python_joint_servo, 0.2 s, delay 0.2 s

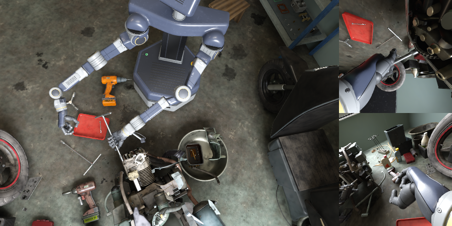R joints 58 60 -46 31 100 -65 -16, 614 -466 347, 24 78 -58, 95 -32 -3, 10, tips 17 29 106, 18 65 108, 6 43 74, -10 41 66, -21 40 59. L joints -27 69 -71 17 82 -16 -170, 698 -255 354, 85 -53 5, 18 37 91, 0, tips 54 -100 78, 23 -47 56, 5 -45 53, -12 -42 47, -29 -42 44. Torso joints 22. Base. Camera 930 -4 1641, -38 4 -92, -16 98 11
right.servo_j([1.010, 1.047, -0.801, 0.541, 1.754, -1.137, -0.281])
right.gripper.move(0.010)
right.move_thumb(0.017, 0.029, 0.106)
right.move_index(0.018, 0.065, 0.108)
right.move_middle(0.006, 0.043, 0.074)
right.move_ring(-0.010, 0.041, 0.066)
right.move_little(-0.021, 0.040, 0.059)
left.servo_j([-0.475, 1.198, -1.232, 0.290, 1.423, -0.282, -2.959])
left.gripper.move(0.000)
left.move_thumb(0.054, -0.100, 0.078)
left.move_index(0.023, -0.047, 0.056)
left.move_middle(0.005, -0.045, 0.053)
left.move_ring(-0.012, -0.042, 0.047)
left.move_little(-0.029, -0.042, 0.044)
torso.move(0.022)
base.move(0.000, 0.000, 0.000)

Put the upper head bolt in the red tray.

right.servo_j([1.010, 1.047, -0.801, 0.541, 1.754, -1.137, -0.282])
right.move_index(0.018, 0.064, 0.108)
right.move_little(-0.022, 0.040, 0.059)
left.servo_j([-0.430, 1.191, -1.274, 0.358, 1.379, -0.289, -2.881])
left.move_index(0.023, -0.049, 0.055)
left.move_middle(0.005, -0.048, 0.052)
left.move_ring(-0.013, -0.045, 0.046)
left.move_little(-0.030, -0.044, 0.043)
